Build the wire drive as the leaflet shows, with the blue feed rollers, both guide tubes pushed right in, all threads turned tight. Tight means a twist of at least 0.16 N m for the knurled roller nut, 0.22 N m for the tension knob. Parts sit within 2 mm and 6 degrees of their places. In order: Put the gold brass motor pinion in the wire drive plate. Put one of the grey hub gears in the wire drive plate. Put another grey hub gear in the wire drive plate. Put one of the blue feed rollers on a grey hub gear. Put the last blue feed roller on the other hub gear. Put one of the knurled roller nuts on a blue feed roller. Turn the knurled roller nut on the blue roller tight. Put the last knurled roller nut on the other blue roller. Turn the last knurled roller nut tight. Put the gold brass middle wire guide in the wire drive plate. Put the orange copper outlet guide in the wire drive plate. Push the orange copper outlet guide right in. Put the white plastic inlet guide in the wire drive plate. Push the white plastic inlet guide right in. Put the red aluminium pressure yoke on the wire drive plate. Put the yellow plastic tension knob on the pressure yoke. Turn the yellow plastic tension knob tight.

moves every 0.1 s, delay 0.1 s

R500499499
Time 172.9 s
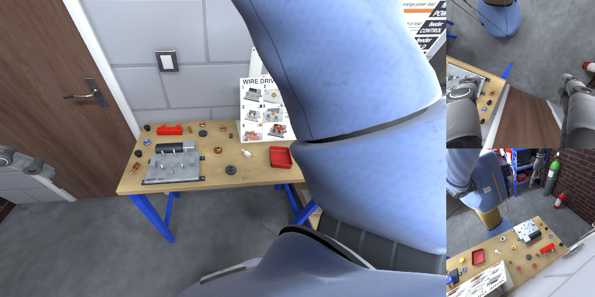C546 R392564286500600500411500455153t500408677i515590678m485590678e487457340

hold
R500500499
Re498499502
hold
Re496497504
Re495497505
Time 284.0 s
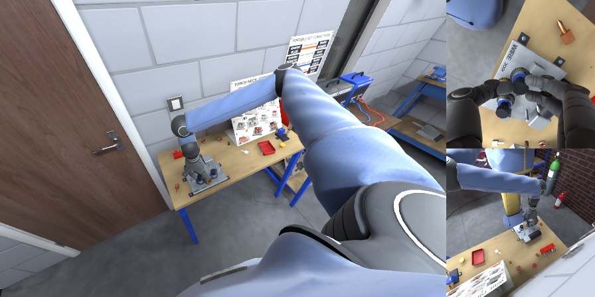C546 R467684374505600508422499563020t500476659i515517660m485519659e558562399

R499500499500510499500t500497500i500504500m500504500
R500500499t500497500i500505500m500505500
Rt500497500i500507500m500505500
Rt500498500m500503501
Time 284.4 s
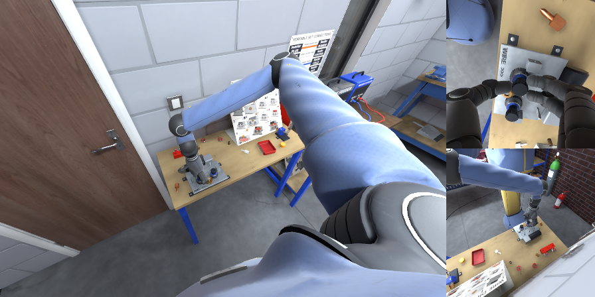C546 R467684374507600506438500578027t500472659i515520659m485523659e554555399

Rt500500499
Rt500501500
hold
hold
R501498499496486504500
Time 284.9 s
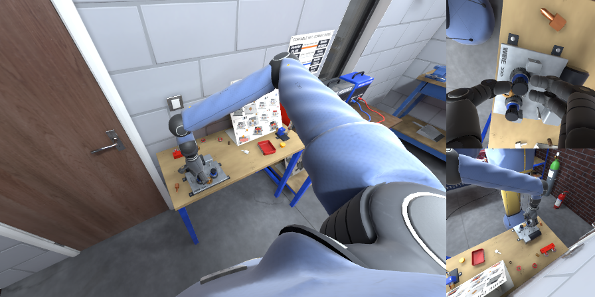C546 R467684374508600506438500578032t500472659i515525660m485526660e554555399

R503498500493471507500
R503498500494460505500
R501498499497453502500e507491500
R498498499499450501500i500501501
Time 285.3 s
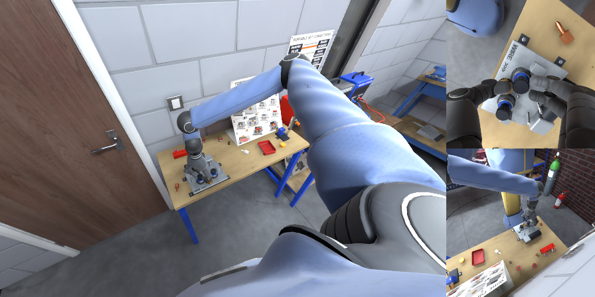C546 R467684374500600500410500543031t500472659i515525660m485526660e562554398

R498498499500450500500
R500499498500451500500e498491500
R501499499500450500500
R500498500500450500500e497489500
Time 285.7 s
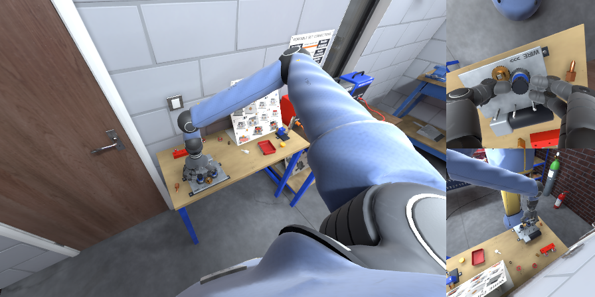C546 R468684374500600500402500480032t500472659i515526660m485526660e561551398

R500499499500450500500
R498498499500450500500e495489500
R499499499500451500500
R499498499500451500500e493489499
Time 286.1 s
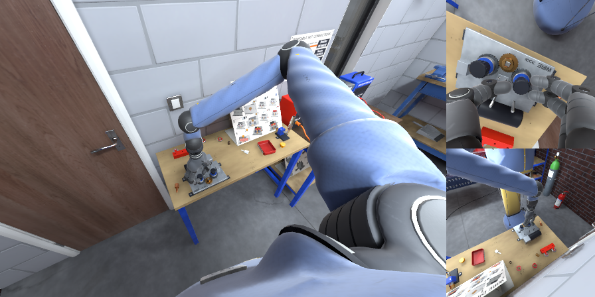C546 R468684374500600500442500419032t500472659i515526660m485526660e559546398

R500499498500450500500
R499498499500450500500
R500499499500450500500e492489499
R499498499500450500500
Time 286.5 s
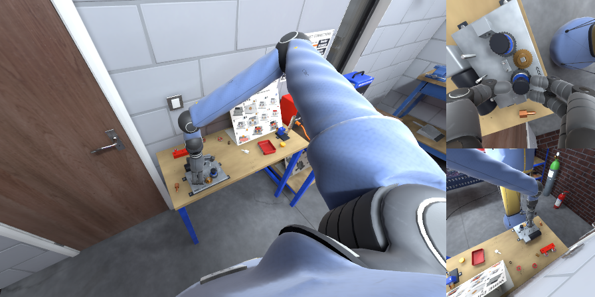C546 R468683374500600500511500401032t500472659i515526660m485526660e557541398

R499498499500451500500
R500499498500451499500e492489499
R500499499500450500500
R499498498500450500500e491487498
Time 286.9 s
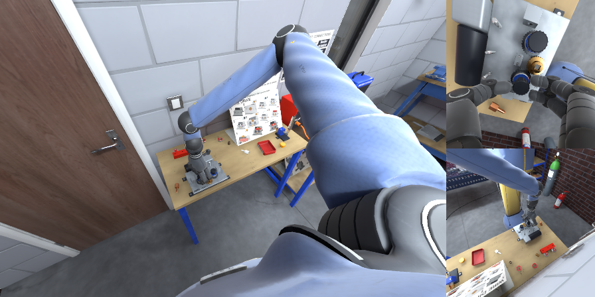C546 R467684374500600500581500441032t500472659i515526660m485526660e552534397

R500499498500450500500
R499498499500450500500
R499498499499450500500e492488498
R500498499500452500500t500505500i500495500m500496500
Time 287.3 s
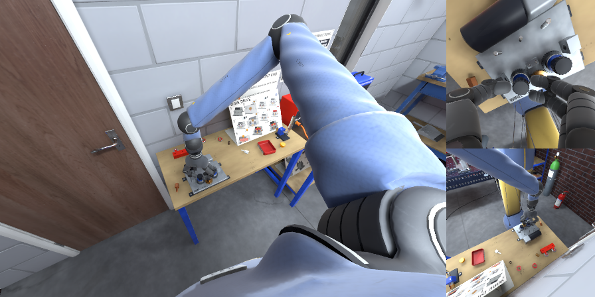C546 R468684374500600500600500503032t500472659i515526660m485526660e549530397

R500498498500457500500m500495500e505507501
R500500498500465500500t500505500i500495500m500495500e520527505
R501500499500479500500t500498500i500494500m500495500e517524504
Ri500495500m500495500
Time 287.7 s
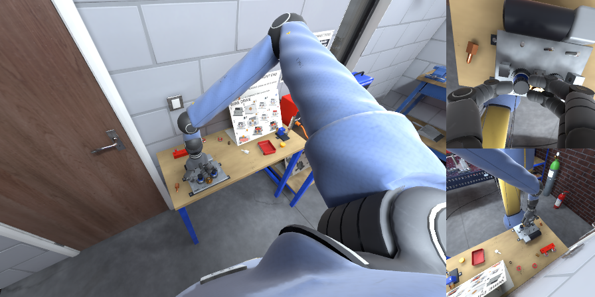C546 R468684374500600500579500561023t500476659i515522660m485522660e551531397

Ri500494500m500501500
Ri500494500m500502500
Rt500505498i500498498m500497498
Rt500511496i500493496m500491497
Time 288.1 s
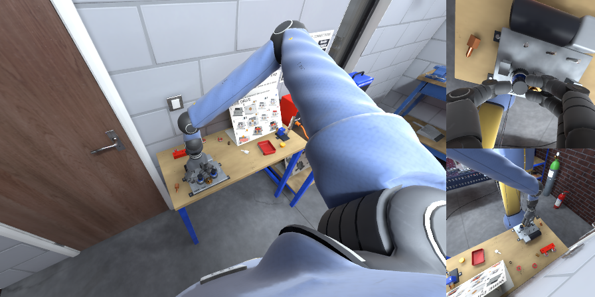C546 R468684374500600500575500566023t500473659i515517661m485521660e551534397

R499499498500508500500t500516492i500488492m500487494e511515502
R499498498500521500500t500513494i500489494m500489496e516526502
R500499499500534500500t500511494m500489495
R499499498500544500500t500513493i500488493m500488494
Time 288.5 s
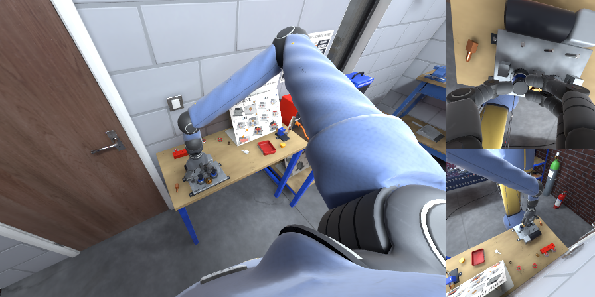C546 R468683374500600500587500550020t500476658i515517661m485519660e556540398

R499499498500549500500t500515492i500486492m500486493
R499499499501550501500e511512501
R499498499501550501500
R499499499501550500500
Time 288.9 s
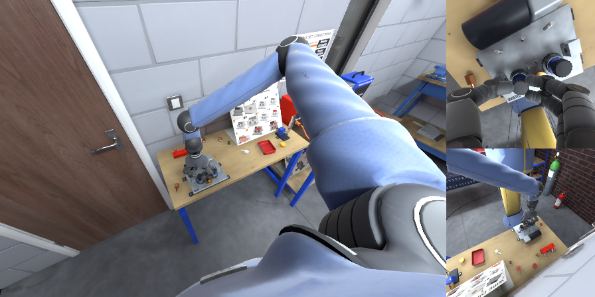C546 R468685374500600500598500481020t500476658i515517661m485519660e558547398

R499499499500550500500e508513499
R499499499501550501500
R499499499501550501500
R499499500501549501500e507512500
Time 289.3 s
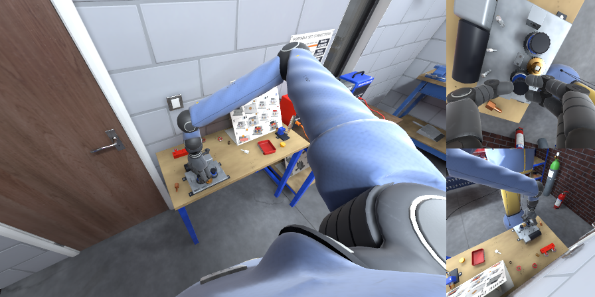C546 R468683374501600500567499426019t500476658i515517661m485519660e560548399

R499499500501547500500
R499499500501545500500
R499499500501546500500e502502500
R499499500501548500500
